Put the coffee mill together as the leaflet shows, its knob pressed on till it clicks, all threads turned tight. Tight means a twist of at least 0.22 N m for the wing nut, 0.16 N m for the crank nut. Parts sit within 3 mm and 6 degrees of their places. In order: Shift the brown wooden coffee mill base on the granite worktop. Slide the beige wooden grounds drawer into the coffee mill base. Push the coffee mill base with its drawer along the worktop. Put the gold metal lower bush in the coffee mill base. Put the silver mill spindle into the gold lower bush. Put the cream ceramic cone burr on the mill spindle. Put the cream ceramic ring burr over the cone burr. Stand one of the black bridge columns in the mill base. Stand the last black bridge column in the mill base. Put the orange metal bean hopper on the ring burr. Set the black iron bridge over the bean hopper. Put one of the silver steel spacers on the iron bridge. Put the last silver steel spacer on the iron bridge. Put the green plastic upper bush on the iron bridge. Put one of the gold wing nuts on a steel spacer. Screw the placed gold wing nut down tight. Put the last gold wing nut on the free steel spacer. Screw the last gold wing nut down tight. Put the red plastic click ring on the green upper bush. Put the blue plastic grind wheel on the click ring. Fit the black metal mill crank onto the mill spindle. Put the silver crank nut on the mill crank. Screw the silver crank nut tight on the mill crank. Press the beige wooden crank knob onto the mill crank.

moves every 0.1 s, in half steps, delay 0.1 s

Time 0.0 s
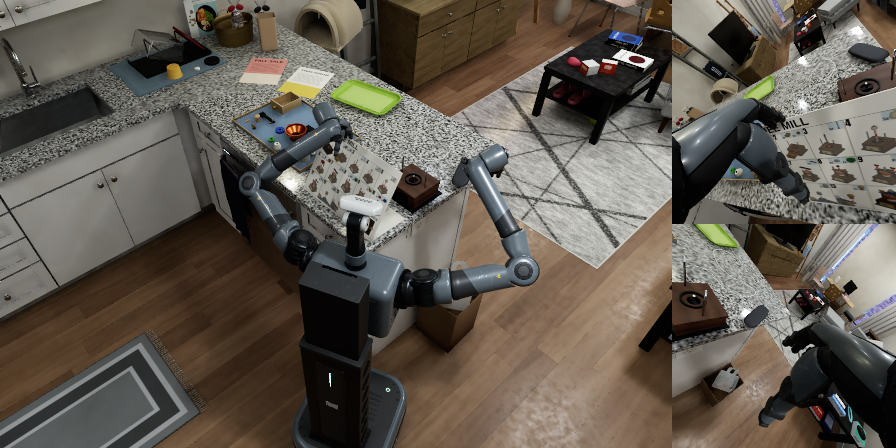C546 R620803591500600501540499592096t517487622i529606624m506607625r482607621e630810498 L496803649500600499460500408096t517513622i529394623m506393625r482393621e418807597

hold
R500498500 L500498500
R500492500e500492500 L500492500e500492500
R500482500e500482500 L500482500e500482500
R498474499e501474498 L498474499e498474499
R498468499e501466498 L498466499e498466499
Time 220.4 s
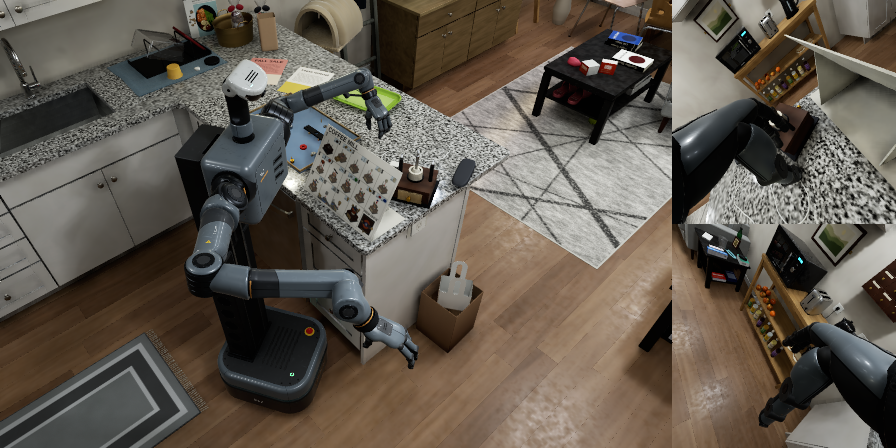C546 R525796425501600500597499476096t516487622i529606623m506607624r482607621e412747448 L531818691500600500436500577046t517490624i527417625m506437625r485429621e434790692

Lt500499500i500500501m500480500r499488500
Lt500507500i501493500r498482500
Lt500514500i501487500m500474500r498483501
Lt500517500i502484500m500477500r498481500
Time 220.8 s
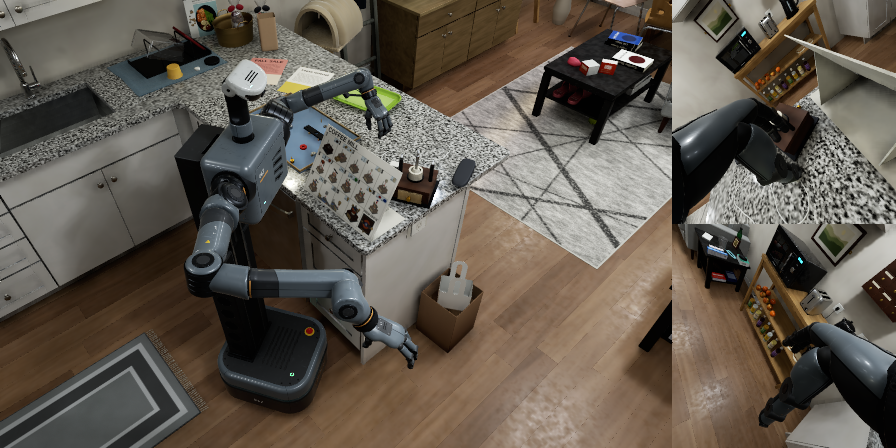C546 R525795425501600500597499476096t516487622i529606623m506607624r482607621e412747448 L531818691500600500436500577056t517491624i527415625m506421625r484417621e434790692

Lt500517499i502483499m500477500r498482500
Lt500515498m500482499r498482499
Li501492498
hold
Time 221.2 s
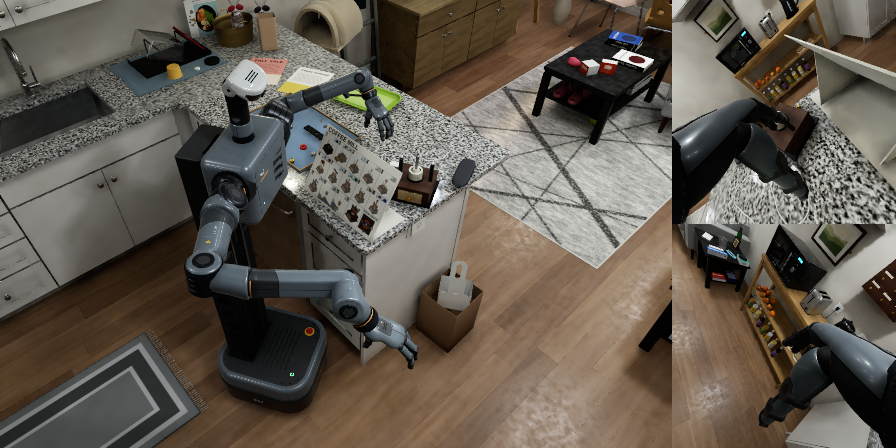C546 R525796425501600500597499476096t516487622i529606623m506607624r482607621e412747448 L531818691500600500436500577096t517512622i529396624m506395625r482395621e434790692

Lt500501500
hold
hold
hold
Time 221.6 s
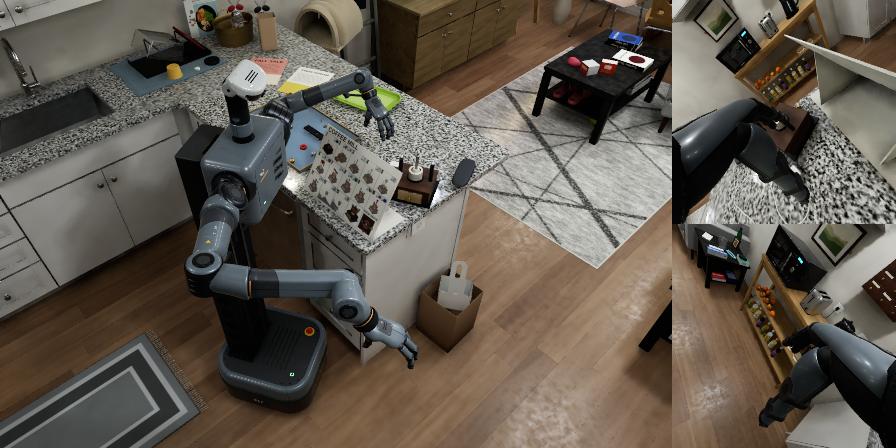C546 R525796425501600500597499476096t516487622i529606623m506607624r482607621e412747448 L531818691500600500436500577096t517514622i529393623m506392624r482392621e434790692

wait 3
Li500501500m500512500r500505501
Lt500499500m500540491r503528499
Li500501500m500557469r505560478
Lm500547455r504559453
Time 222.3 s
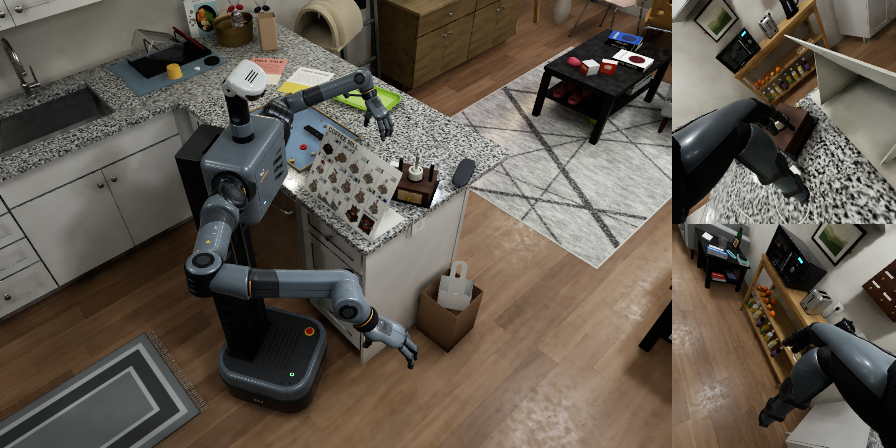C546 R525796425501600500597499476096t516487622i529606623m506607624r482607621e412747448 L531818691500600500436500577089t517513622i529394623m506421620r484412622e434790692

Lm500523462r502534449
Lm500506480
Lm500501493r500501491
Lr500500497
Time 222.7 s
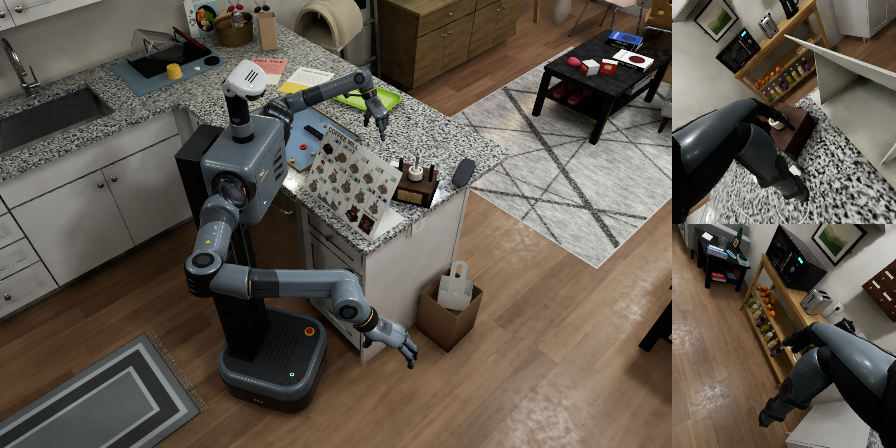C546 R525795425501600500597499476096t516487622i529606623m506607624r482607621e412747448 L531818691500600500436500577071t517513622i529394623m506456576r487460569e434790692

hold
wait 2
L491482505505504497500t500495502i499505502
L478464511512508489500
L461458520519514479500
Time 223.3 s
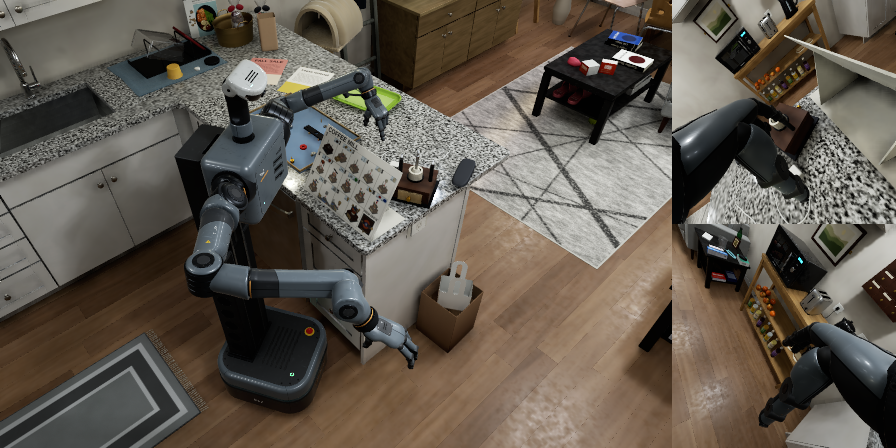C546 R525796425501600500597499476096t516487622i529606623m506607624r482607621e412747448 L530816691501600501437500578070t517512622i529395624m506456575r487460567e434790692

L446460528525520472500
L433462538530522465500
L424464546531524461500
L420470551528526459500
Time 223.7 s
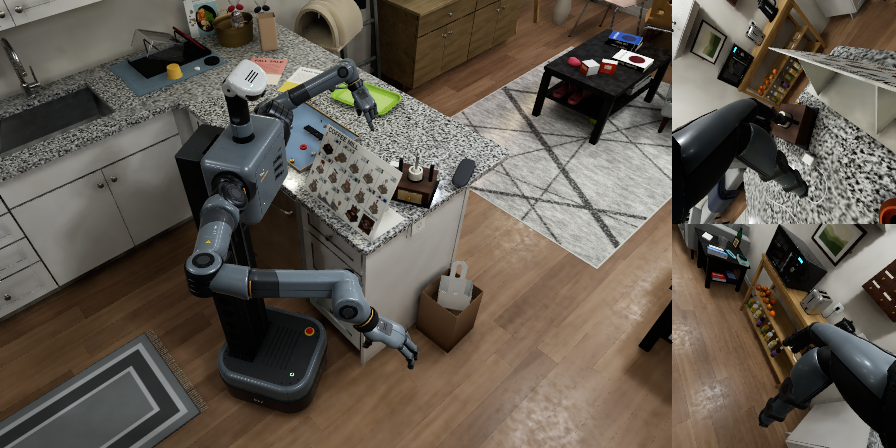C546 R525796425501600500597499476096t516487622i529606623m506607624r482607621e412747448 L520807698524595518448497585064t517508623i529399625m506456575r487460567e421793688

L419476553527526457500
L419482553525526456500
L419488553524526455500
L423496551521524455500
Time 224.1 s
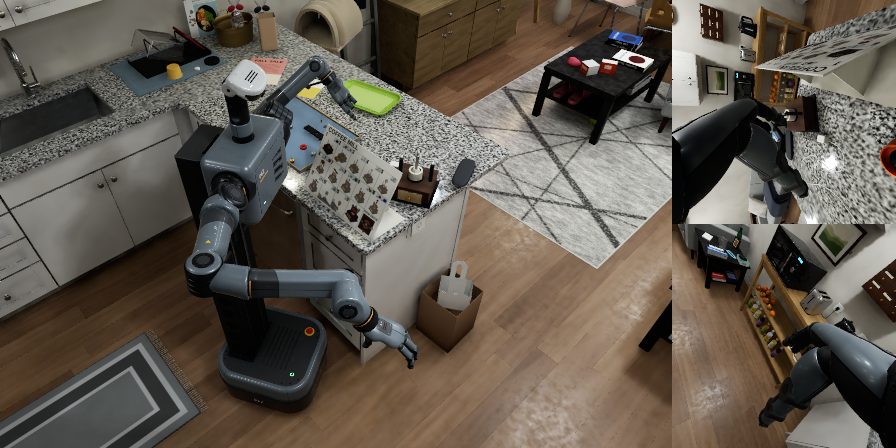C546 R525795425501600500597499476096t516487622i529606623m506607624r482607621e412747448 L503800710558576529464492593064t517508623i529399625m506456575r487460567e406800675

L433502548517524457500
L449510538513520462500
L463516527510516469500
L479518516506510479500
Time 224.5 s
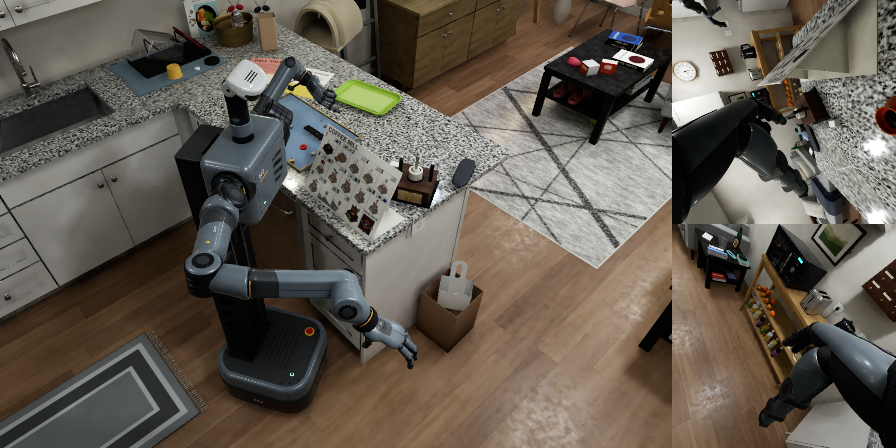C546 R525795425501600500597499476096t516487622i529606623m506607624r482607621e412747448 L489799720583549526477489597064t517508623i529399625m506456575r487460567e403807665

L490518510502506488500
L495512503
hold
hold
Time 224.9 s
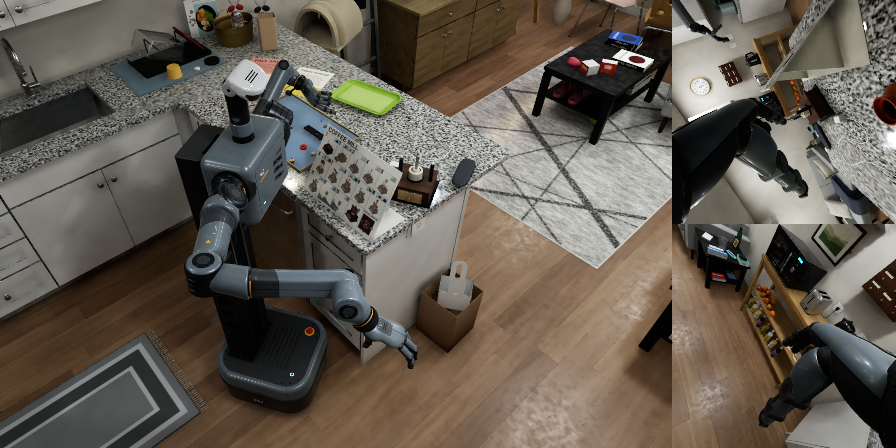C546 R525796425501600500597499476096t516487622i529606623m506607624r482607621e412747448 L486802722590539522481488598064t517508623i529399625m506456575r487460567e404810663

hold
R500502500 L502502501
R500510500e500510500 L502510501e496508502
R500522500e500524500 L500522500e497520500
R500534500e500534500 L500532500e498532499
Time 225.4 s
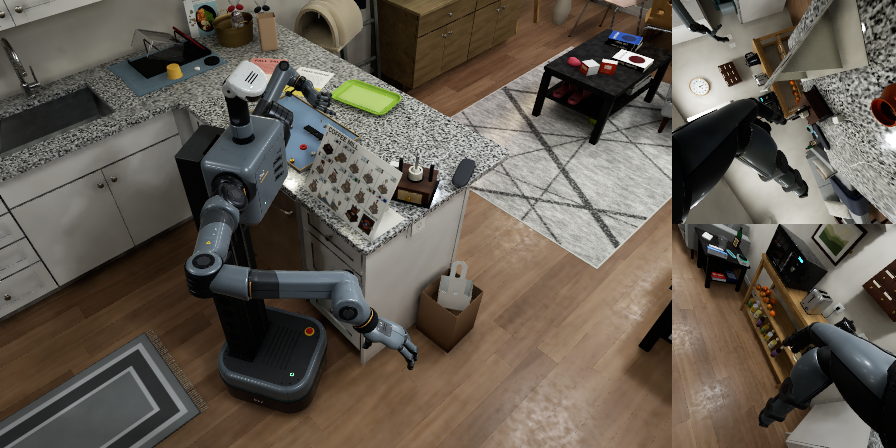C546 R525797425501600500597499476096t516487622i529606623m506607624r482607621e412747448 L486804722589539522481489598064t517508623i529399625m506456575r487460567e404810663

R500544500e500538500 L500542500e500540497
R500550500e500542500 L500550500e501544496
R500544500e500542500 L500546500e500542497
R500542500e500542500 L500542500e500542500
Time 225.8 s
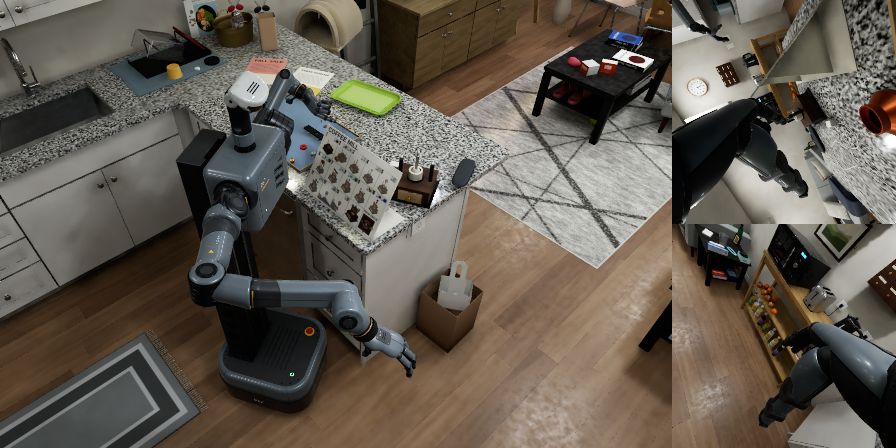C546 R525807425501600500597499476096t516487622i529606623m506607624r482607621e412756448 L486814722589539522481489598064t517508623i529399625m506456575r487460567e404818663

R500540500e500542500 L500540500e500542500
R500542500e500542500 L500540500e500542500
R500542500e500542500 L500542500e500540500
R500538500e500540500 L500538500e500540500
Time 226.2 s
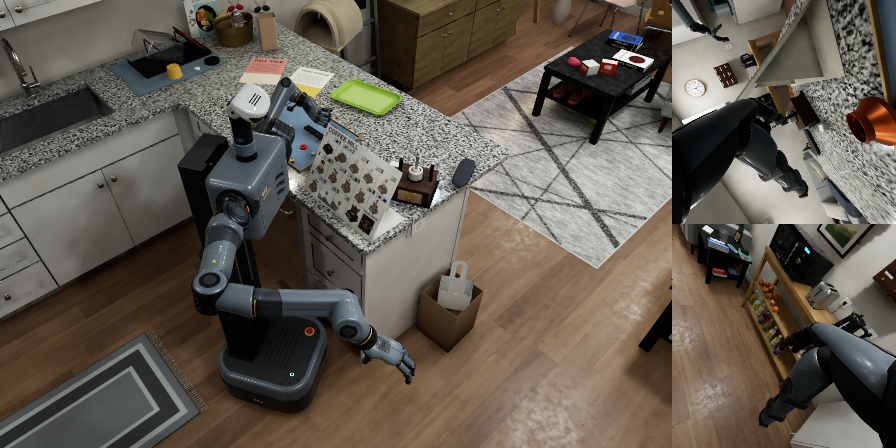C546 R525817425501600500597499476096t516487622i529606623m506607624r482607621e412765448 L486823722589539522481489598064t517508623i529399625m506456575r487460567e404828662

R500538500e500538500 L500538500e500540500
R500540500e500540500 L500540500e500540500
R500540500e500540500 L500540500e500540500
R500538500e500540500 L500540500e500540500
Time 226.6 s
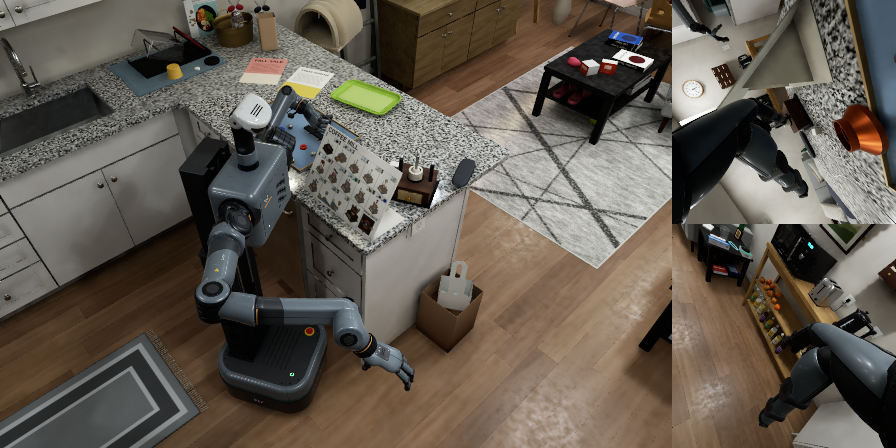C546 R525826425501600500597499476096t516487622i529606623m506607624r482607621e412774448 L486832722589539522481489598064t517508623i529399625m506456575r487460567e404837662

R500540500e500540500 L500540500e500540500
R500540500e500540500 L499540502e500540500
R500538500e500538500 L499538502e499538502
R500538500e500540500 L500538500e500540500
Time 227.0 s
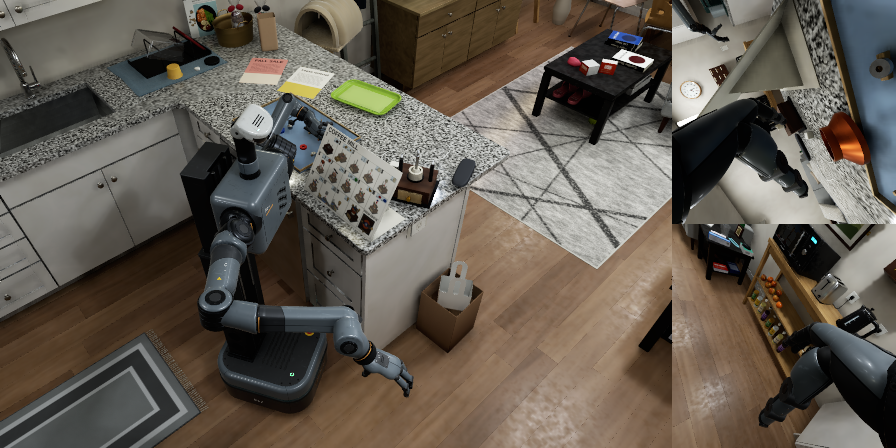C546 R525834425501600500597499476096t516487622i529606623m506607624r482607621e412783448 L486841722589539522481489598064t517508623i529399625m506456575r487460567e404846662

R500536500e500540500 L500536500e500540500
R500528500e500536500 L500528500e497536503
R500516500e500524500 L500516500e497524503
hold
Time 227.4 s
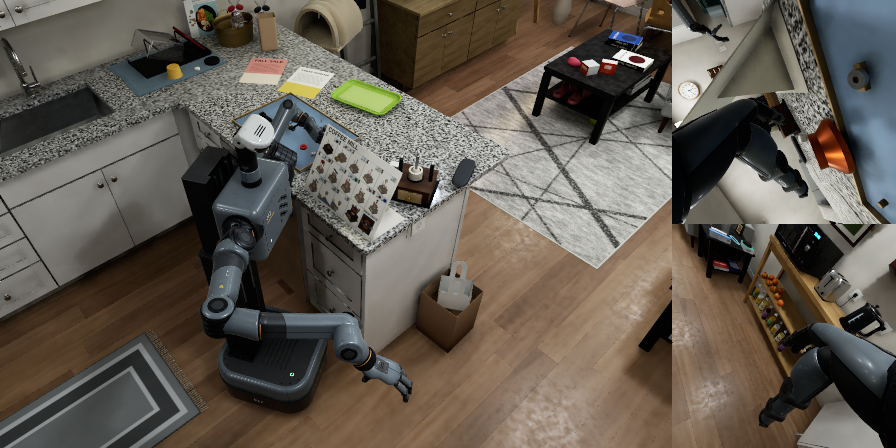C546 R525842425501600500597499476096t516487622i529606623m506607624r482607621e413792448 L486848722589539522481489598064t517508623i529399625m506456575r487460567e404854663

hold
hold
hold
hold
L506512502t500497500i500503500
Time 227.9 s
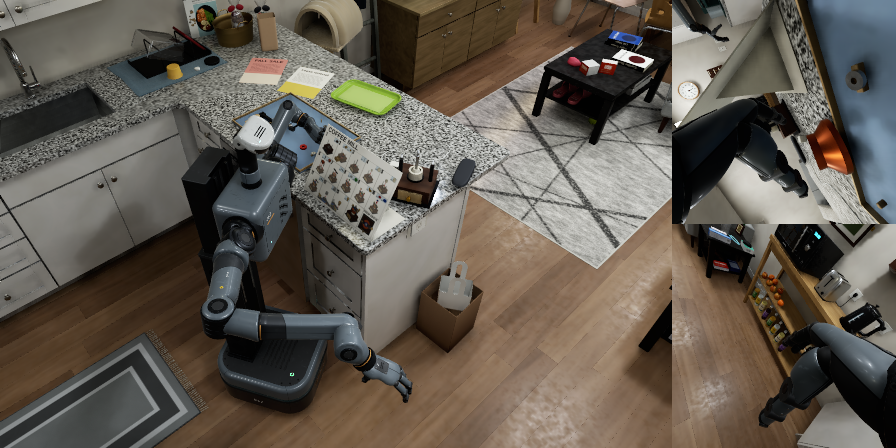C546 R525842425501600500597499476096t516487622i529606623m506607624r482607621e413793448 L486848722589539522481489598064t517508623i529399625m506456575r487460567e404855663

L515522504t500496500i500505500
L522526508500502497500t500498500i500502500
L527528509t500492501i500507501m500500499r500500499
L527528509t500499500i500501500m500501500r500500499
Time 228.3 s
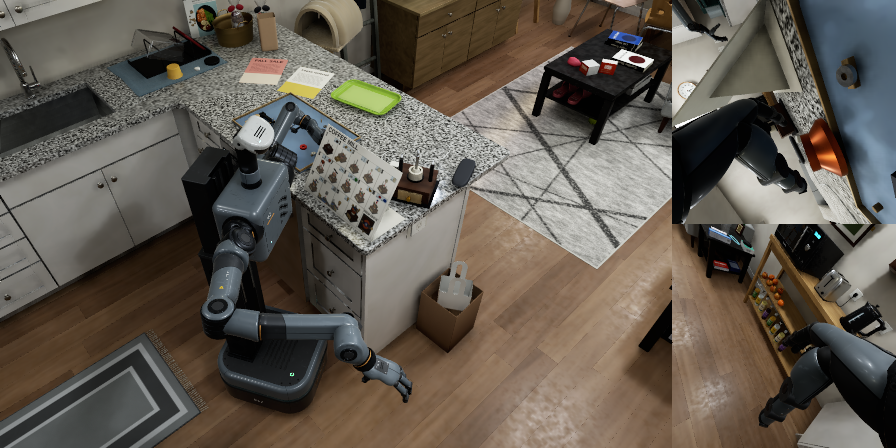C546 R525842425501600500597499476096t516487622i529606623m506607624r482607621e413793448 L489852723590538521482489598058t517504624i528403625m506456575r487460567e406856663

L529526508498502499500t500493501i500506501m500500499
L532524508t500488501i499511501m500500497r500500497
L532522508t499503499i500497499m500499500r500500501
L523514506t500507499
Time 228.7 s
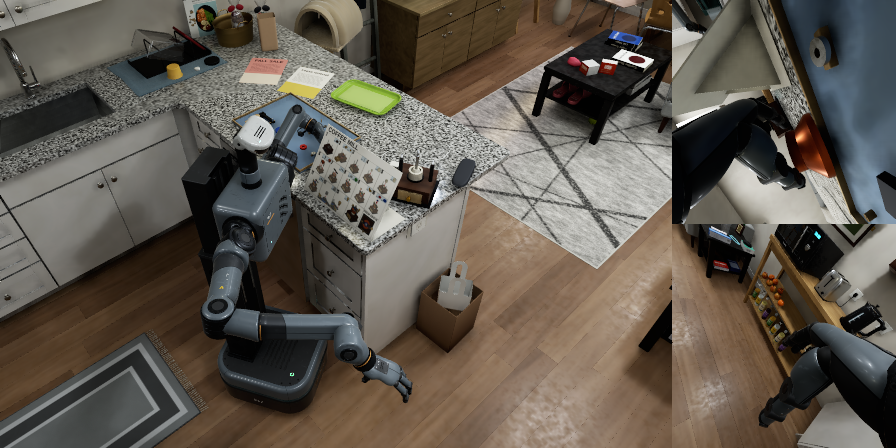C546 R525842425501600500597499476096t516487622i529606623m506607624r482607621e413793448 L495858725591538520483490598047t517497625i527411626m506456573r487460565e411858665

L512506502m500500502
L504502501
hold
L500500500
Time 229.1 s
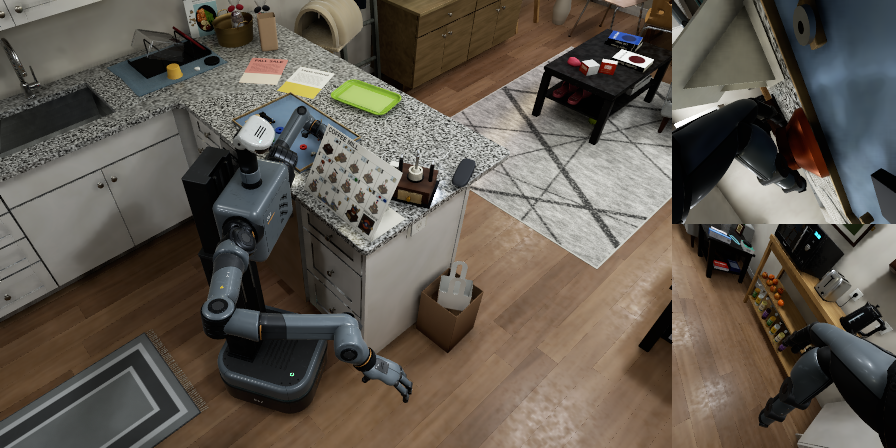C546 R525842425501600500597499476096t516487622i529606623m506607624r482607621e413793448 L499860726590538520483490598057t517503624i528404625m506456575r487460567e413858666

Lt500498500i500503500
Lt500496500i500505500
Lt500496500i500505500
Lt500496500i500505500
Lt500496500i500506500
Lt500496500i500505500
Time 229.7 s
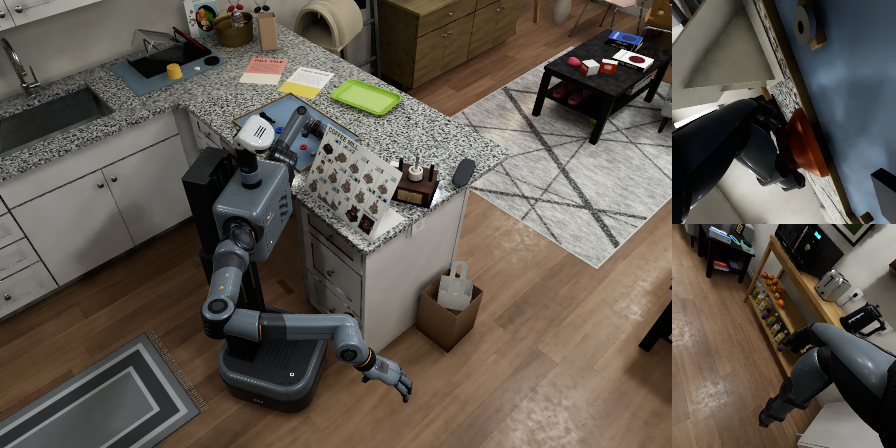C546 R525842425501600500597499476096t516487622i529606623m506607624r482607621e413793448 L499860726590538520483490598049t517498624i527411625m506456575r487460567e413858666

Lt500496500i500505500
Lt500497500i500505500
Lt500497500i500501500
Lt499497500
Lt500496500i500507500r500500499
Lt501483499i499520498m500500497r500500497
Lt502471497i498531494
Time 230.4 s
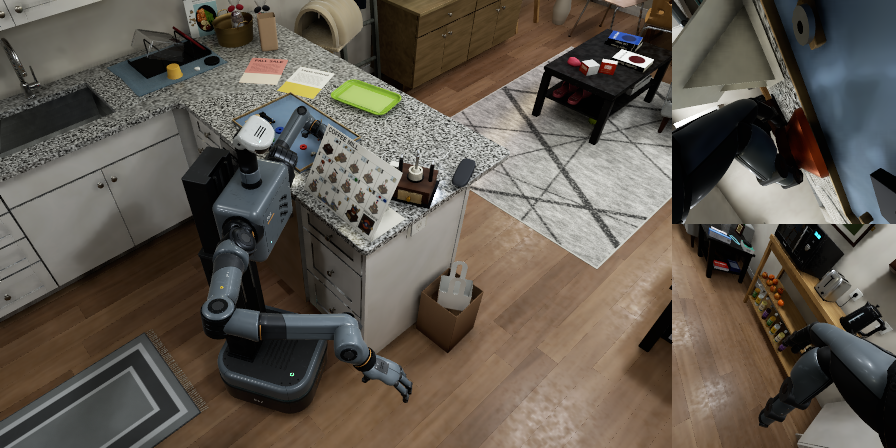C546 R525842425501600500597499476096t516487622i529606623m506607624r482607621e413793448 L499860726590538520483490598041t517493624i527416625m506456575r487460566e413858666

Lt502467495i497532492m500500497r500500497
Lt503466494i497533492m500500497r500500497
Lm500500497r500500497
Lm500500497r500500497
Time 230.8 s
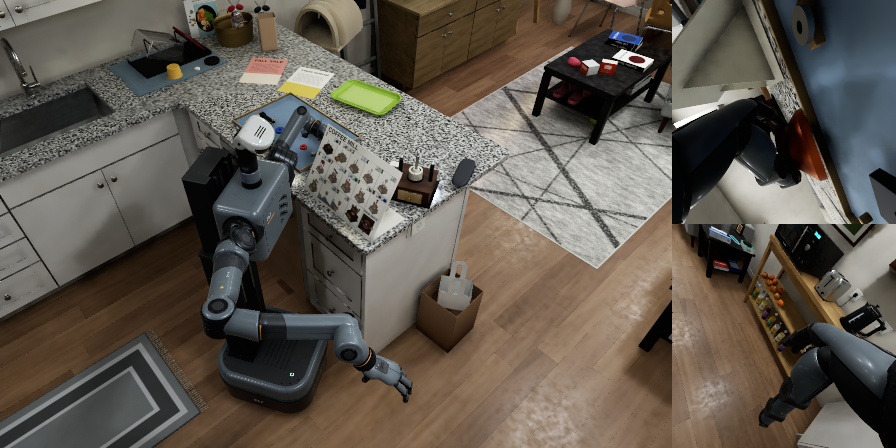C546 R525842425501600500597499476096t516487622i529606623m506607624r482607621e413793448 L499860726590538520483490598039t515492624i527418625m506456570r487460562e413858666

Lt506467494m500500497r500500497
hold
Lm500500497r500499498
hold
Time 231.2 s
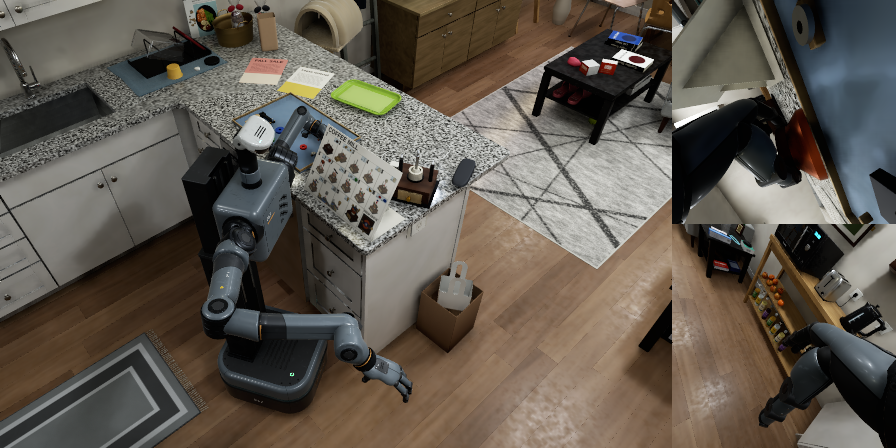C546 R525842425501600500597499476096t516487622i529606623m506607624r482607621e413793448 L499860726590538520483490598039t515492623i527418625m506456567r487460559e413858666

L498498499m500500497r500499498
hold
hold
Lm500499499r500499499
hold
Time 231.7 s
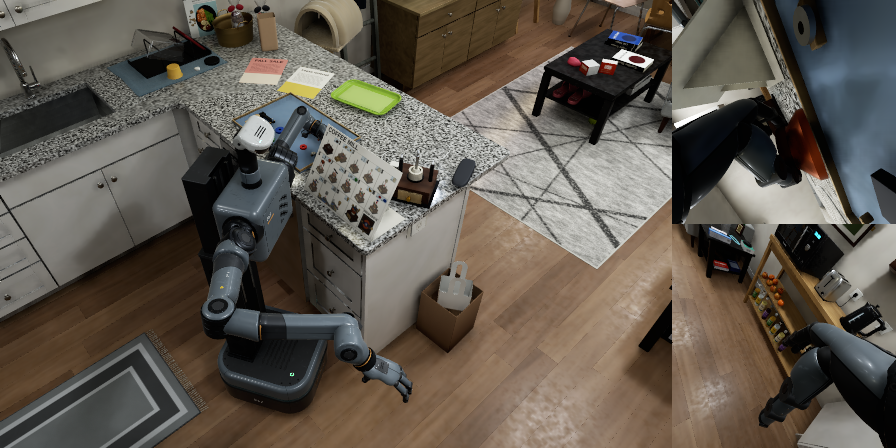C546 R525842425501600500597499476096t516487622i529606623m506607624r482607621e413793448 L499860726590538520483490598039t515492623i527418625m506455563r487458556e413858666

hold
L500490500
L498482499t506466495
L498480499
L500480500
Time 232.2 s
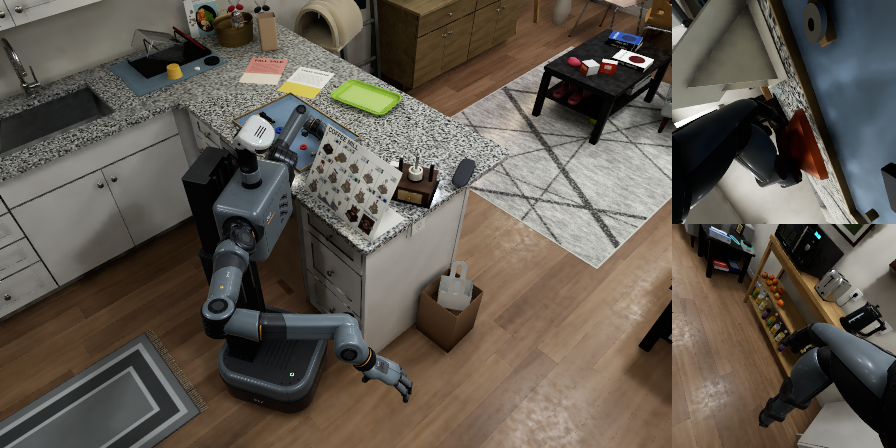C546 R525842425501600500597499476096t516487622i529606623m506607624r482607621e413793448 L499858726590538520483490598039t516493624i527418625m506455563r486458556e412858667

L500480500
L500482500
L500488500
hold
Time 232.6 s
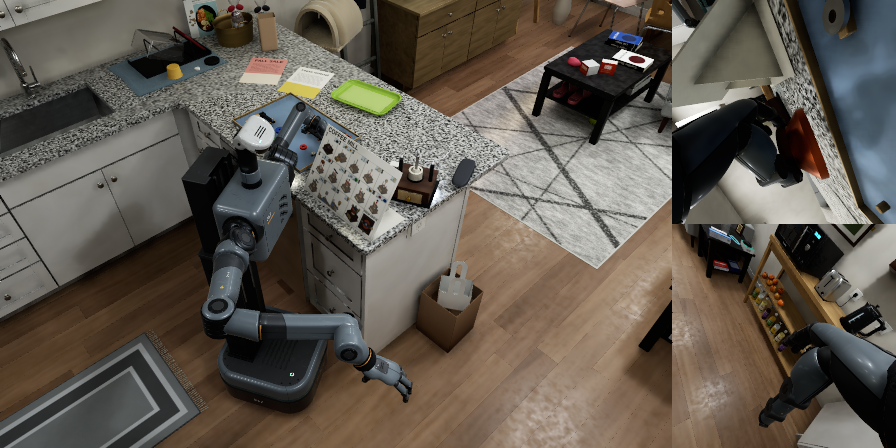C546 R525842425501600500597499476096t516487622i529606623m506607624r482607621e413793448 L499854726590538520483490598039t517493624i527418625m506455563r486458556e412857668

L498498499
hold
L498496499
L501484498
L501474498
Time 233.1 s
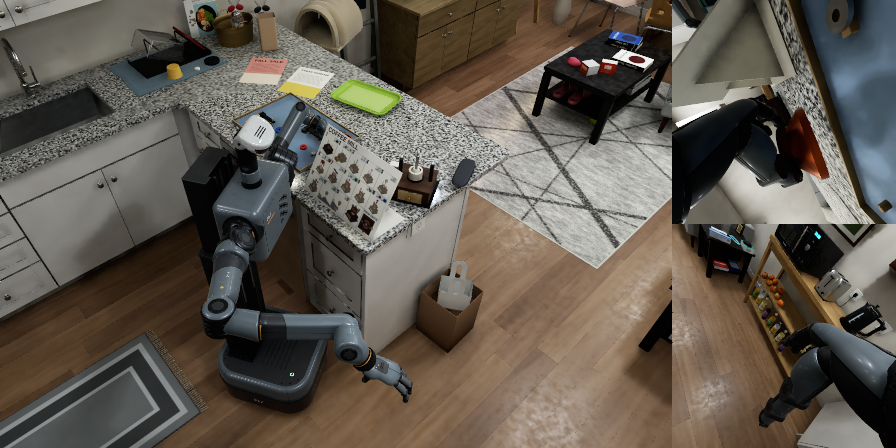C546 R525842425501600500597499476096t516487622i529606623m506607624r482607621e413793448 L499854726590538520483490598039t517493624i527418625m506455563r486458556e412857668

L504472498493500499500
L507474498484502497500
L510480498474504497500
L510486498466506498500
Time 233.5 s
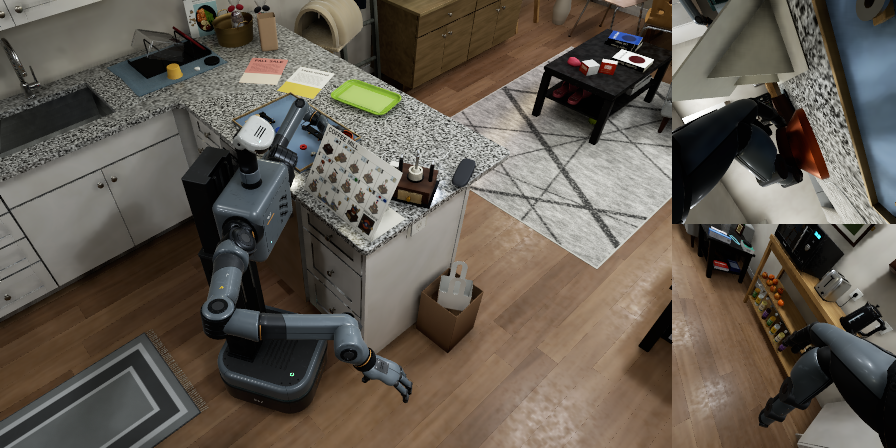C546 R525842425501600500597499476096t516487622i529606623m506607624r482607621e413793448 L500848725591538517483496598039t517493624i527418625m506455563r486458556e413855670

L510488498463506498500
L508490496463504498500
L507492498463504501500
L510494498465504502500
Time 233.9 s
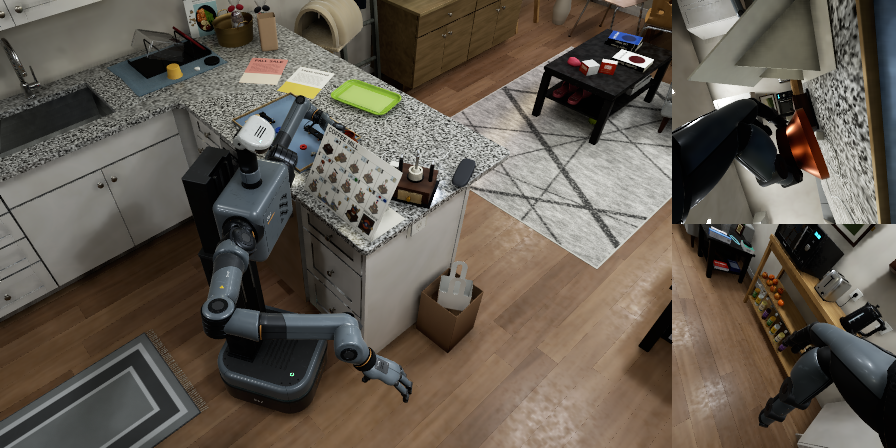C546 R525842425501600500597499476096t516487622i529606623m506607624r482607621e413793448 L502846724592540503487523596040t517493624i527418625m506455563r486458556e417854674

L510498498463504504500
L510502498464504507500
L510502498465504508500
L510502498465504508500e508494509
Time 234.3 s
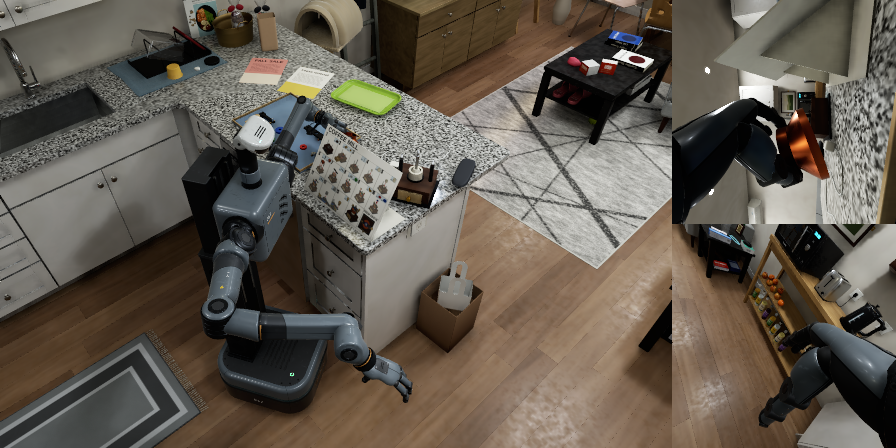C546 R525842425501600500597499476096t516487622i529606623m506607624r482607621e413793448 L504845723590542488488549587040t517493624i527418625m506455563r486458556e421853676

L511504496464504510500e507494508
L510504498464502512500
L510504498466502514500
L510502498466502514500
